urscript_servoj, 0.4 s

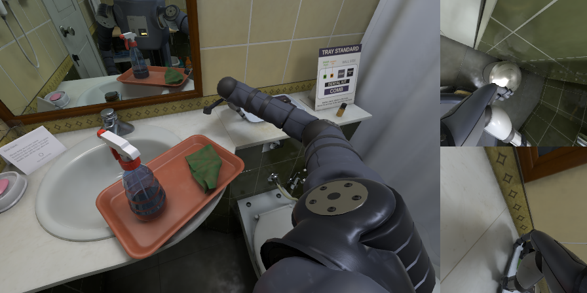R joints 46 62 -38 83 23 -83 23, 558 -607 838, -24 -52 -82, 91 -42 0, 45, tips 15 6 124, 15 87 126, 6 44 74, -10 40 66, -21 39 59. L joints -37 39 -26 92 74 9 89, 260 243 483, 69 -70 -20, -22 -46 86, 96, tips 15 12 123, 21 -106 124, 4 -106 125, -13 -107 122, -28 -104 102. Torso joints 568. Base. Head -44 43. Camera 110 -58 1285, 53 -51 -68, -69 -72 0
servoj([0.8032, 1.0844, -0.6559, 1.4540, 0.4006, -1.4501, 0.3957]) # right
rq_move(137) # right
set_thumb([0.015, 0.006, 0.124]) # right
set_index([0.015, 0.087, 0.126]) # right
set_middle([0.006, 0.044, 0.074]) # right
set_ring([-0.010, 0.040, 0.066]) # right
set_little([-0.021, 0.039, 0.059]) # right
servoj([-0.6421, 0.6740, -0.4599, 1.6007, 1.2977, 0.1535, 1.5618]) # left
rq_move(0) # left
set_thumb([0.015, 0.012, 0.123]) # left
set_index([0.021, -0.106, 0.124]) # left
set_middle([0.004, -0.106, 0.125]) # left
set_ring([-0.013, -0.107, 0.122]) # left
set_little([-0.028, -0.104, 0.102]) # left
set_torso([0.568])
set_base([0.000, 0.000, 0.0000])
set_head([-0.7658, 0.7486])

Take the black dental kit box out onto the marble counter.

servoj([0.8145, 1.1662, -0.6167, 1.4792, 0.4631, -1.4282, 0.3049]) # right
rq_move(182) # right
set_thumb([0.015, 0.019, 0.124]) # right
set_index([0.015, 0.075, 0.126]) # right
set_middle([0.006, 0.044, 0.075]) # right
set_little([-0.021, 0.039, 0.060]) # right
servoj([-0.6435, 0.6729, -0.4575, 1.6018, 1.2984, 0.1523, 1.5593]) # left
set_base([0.000, 0.000, -0.0004])
set_head([-0.7635, 0.7478])
